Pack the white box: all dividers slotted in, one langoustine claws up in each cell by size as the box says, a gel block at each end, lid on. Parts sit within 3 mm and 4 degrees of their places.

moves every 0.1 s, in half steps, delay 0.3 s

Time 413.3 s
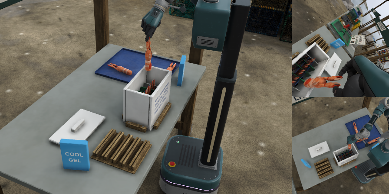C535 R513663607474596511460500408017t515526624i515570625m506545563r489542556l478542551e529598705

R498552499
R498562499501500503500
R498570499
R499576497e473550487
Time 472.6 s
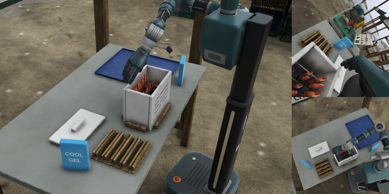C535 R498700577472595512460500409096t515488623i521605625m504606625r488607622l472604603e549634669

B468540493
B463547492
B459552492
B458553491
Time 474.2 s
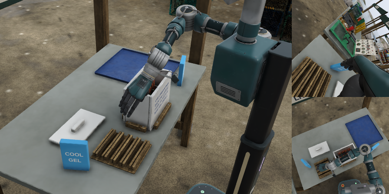C535 R500700517473595514454500411096t515488623i521605624m504606625r488607622l471604602e556634606

hold
hold
hold
hold
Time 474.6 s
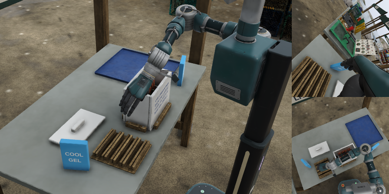C535 R500700517473595514454500411096t515488623i521605624m504606625r488607622l471604602e556634606

R508500511498502499500t500504501i500495501m500494500r500495500l501496502
R514500528497506496500t500510501i500489501m500489500r500489500l501492504
R525498558495514493500t500511501i500489500m500488500r500489500l501492504
R537498582494520490500t500513500i501493499m500488500r500489500l500494503
R545500603492524486500t500511500i501492499m500489500r500489500l500492503
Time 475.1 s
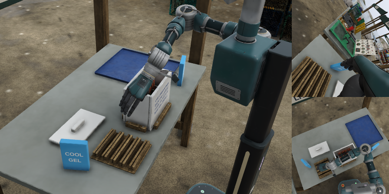C535 R501700518473595514453500412096t515491624i520600626m504603625r488603622l472601604e558635608

R549500612490526485500t500505500i500496500m500495500r500496500l500495502e590492580
R550500615490526485500t500504500i500496500m500497500r500496500l500496501
R550498615490526485500t500507500i500498500l500497501
R548500614487526486500t500501500r500499500
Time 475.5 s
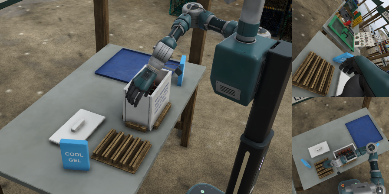C535 R510700539484598511439499421066t515506624i521587625m504587625r488588622l472591609e572635623

R548500614487526486500t500504500i500497500m500498500r500499500l500499500e618494555
R550500615489526487500t500498500i500499500m500499500
R548500614488526489500
R548500614485526489500i500501500
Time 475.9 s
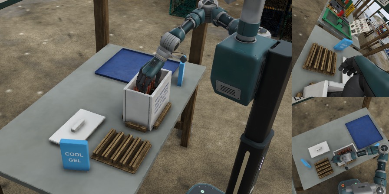C535 R519700560493600505427499432061t515510624i521585625m504586625r488587622l472588610e595634636

R550500615485526489500
R550498615485526489500
R550500615485526489500
R549500617484526491500
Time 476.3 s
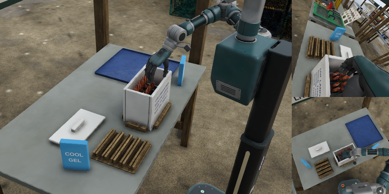C535 R529700583501600496416499446061t515509624i521585625m504585625r488586622l472588609e620636641

R549500617483526493500
R550502615483528493500e575504489
R550504615485526494500e562500487
R548506614484526496500e551504487
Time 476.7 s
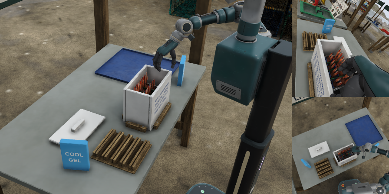C535 R541700610506598482406499465061t515509624i521585625m504585625r488586622l472588609e640639640

R549512612484526496500e541510488
R550518611483526497500e531514490
R549520610483526497500e520514493
R547524609482526499500e505510498
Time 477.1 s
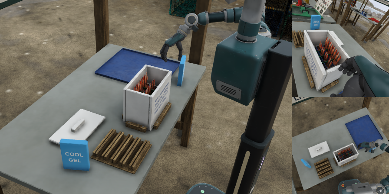C535 R550701630505596471402499481061t515509624i521585625m504585625r488586622l472588609e651639638

R546530606482526499500
R547534604484524500500
R546536602486524501500
R545536596486524501500
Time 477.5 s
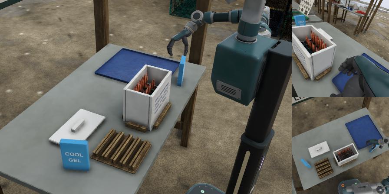C535 R559706652500591459400499499061t515509624i521585625m504585625r488586622l472588609e653642637

R541532587487522502500
R530526565490516501500
R519516540495510502500e470530504
R509506517
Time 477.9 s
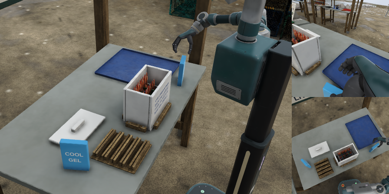C535 R569714675490585449402499517061t515509624i521585625m504585625r488586622l472588609e648647638

hold
hold
hold
hold
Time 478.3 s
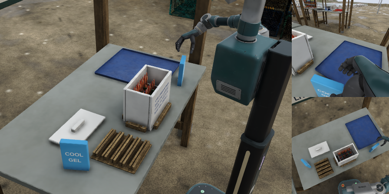C535 R572716681488584447402499522061t515509624i521585625m504585625r488586622l472588609e645651638

hold
hold
R498498495
R498496495
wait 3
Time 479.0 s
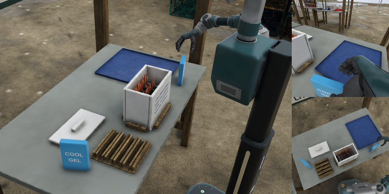C535 R572716680488584447402499522061t515509624i521585625m504585625r488586622l472588609e645650638

Rt509507500i500494500m500507500r500505500l501504499
Rt510516500l501508497
Rl500508497
Rl499506498
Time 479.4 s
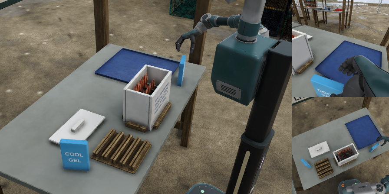C535 R572716680488584447402499522060t517510625i521584625m504587625r488587622l472589609e645650638

hold
Rl500502499
hold
hold
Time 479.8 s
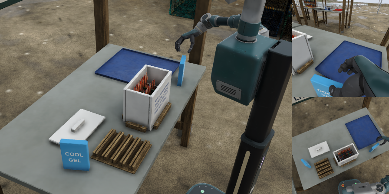C535 R572716680488584447402499522046t525524624i521579625m504592625r488591622l472598606e645650638

hold
R500508491498502499500
R502516485
R502528480e506520494
R499534477
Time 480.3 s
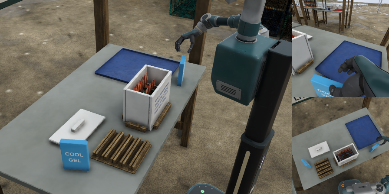C535 R572717680488584446403500522046t525525624i521579625m504592625r488591622l472599605e645651638

R495540472
R492536473
R492528477
R493518484
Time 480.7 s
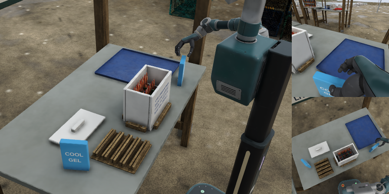C535 R571723676488583446403500523046t525525624i521579625m504592625r488591622l472599605e647654637

R493508492
hold
hold
hold
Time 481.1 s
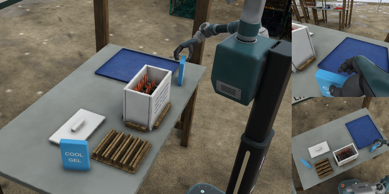C535 R570728673488583446403500522046t525525624i521579625m504592625r488591622l472599605e647656637

Rt500497500i500493500
Rt500508500i501493501
Ri501485497
Ri501485497
Rt499506500i500485496
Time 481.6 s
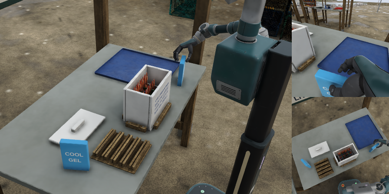C535 R570728673488583446403500522045t525524625i521575626m504592625r488591622l472599605e646656637

Rt499511498i500486495
Rt499516496i499486495
Rt498517496i499486495
Rt498518495
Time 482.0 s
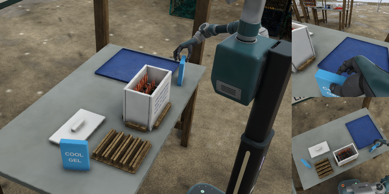C535 R570728673488583446403500522035t525528626i523564624m504592625r488591622l472599605e646656637

Rt500519495
Rt502520494
hold
hold
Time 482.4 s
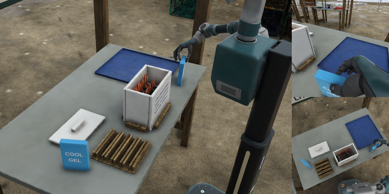C535 R570728673488583446403500523034t524528626i524564624m504592625r488591622l472599605e646656637

R500486496
R500472496
R496446491502496501500
R490422481502490501500
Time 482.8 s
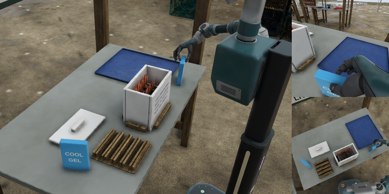C535 R570728673488584446403500522034t525529626i524564624m504592625r488591622l472599605e647655637

R478400462500482500500
R467390447500474500500
R461386439500468500500
R462386437500466500500
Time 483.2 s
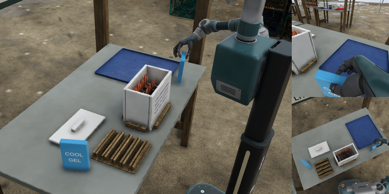C535 R569717671490584447402500518034t525529626i525564624m504592625r488591622l472599605e650650637

R459388434500466500500
R458392431500466500500e461474513
R453402424500464500500e455474511
R448412416500464500500e445476513
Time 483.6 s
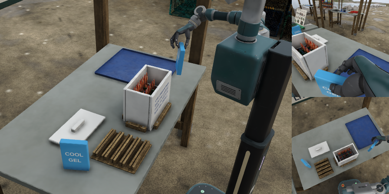C535 R561695660502584446400500497034t525529626i525564624m504592625r488591622l472599605e647645638

R443428406498464499500e440486510
R440440402498464499500e433486509
R437458396500464500500e425490506
R435472395499466502500e425492504
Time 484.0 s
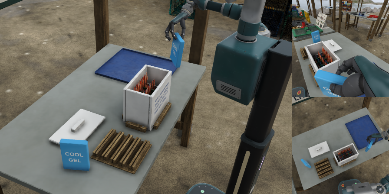C535 R550675642517584449405500469034t525529626i525564624m504592625r488591622l472599605e638641640

R434484392499468502500
R436492393498470499500
R436496393500470500500
R436498393500470500500e403498485
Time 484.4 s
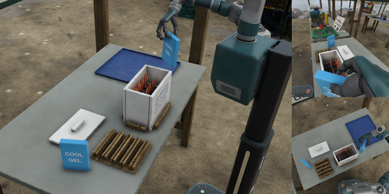C535 R539669624527584453413500450034t525529626i525564624m504592625r488591622l472599605e622639641

R436496393500470500500e403496478
R434496392500470500500e396496469
R434496392499470502500e393500461
R436496393499470502500e391498453
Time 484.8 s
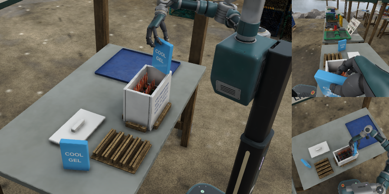C535 R525669601538584461428500431034t525529626i525564624m504592625r488591622l472599605e603638638

R436496393500470500500e391498441
R437498396500472500500e391500432
R443496404500474500500e402500429
R454498419500478500500e421498433
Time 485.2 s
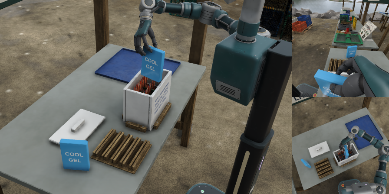C535 R514669583544584469442500418034t525529626i525564624m504592625r488591622l472599605e581638629

R468496443500484500500e443498445
R481498464500490500500e465498464
R491496483
hold
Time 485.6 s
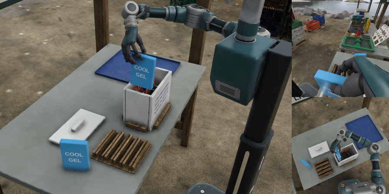C535 R503669565549584477457500409034t524529626i525564624m504592625r488591622l472599605e565638616

hold
hold
R502498497
R505500503500502500500
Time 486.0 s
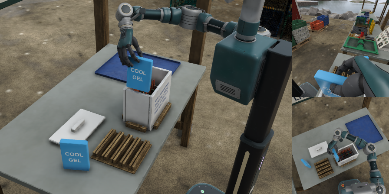C535 R501669562550584479460500408034t524529626i525564624m504592625r488591622l472599605e563637614

R509502517503504499500
R511514525505506498500
R511532522
R506550510e504520505
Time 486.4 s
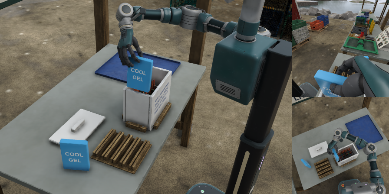C535 R501669563550584478460500409034t524529626i525564624m504592625r488591622l472599605e564638615

R501562498501500498500e501526498
R498568492e497532494
R497570489e494538490
R498566492e494534490
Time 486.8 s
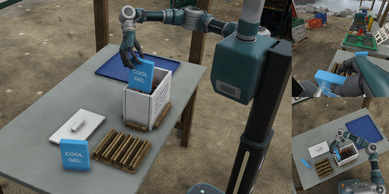C535 R503677567550584479458503409034t525529626i525564624m504592625r488591622l472599605e566641617

R498556495
R500550496
R500546496500502500500
R500544496
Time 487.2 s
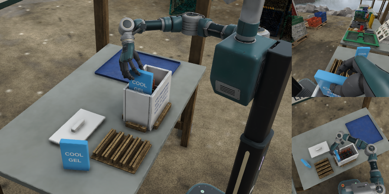C535 R502691566551584479458503409034t524529626i525564624m504592625r488591622l472599605e566648616

R499544497
R499542497
R500536496
R499524497e493506492
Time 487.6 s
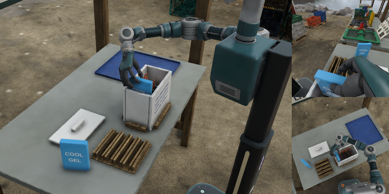C535 R502701566551584479457503410034t524529626i525564624m504592625r488591622l472599605e566654615

hold
hold
R500496496
hold
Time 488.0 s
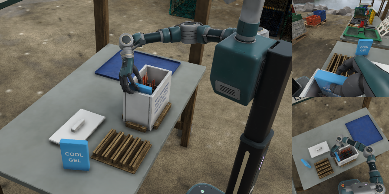C535 R502708566551584479457503410034t524529626i525564624m504592625r488591622l472599605e565656614

hold
R500498496
hold
R500498496
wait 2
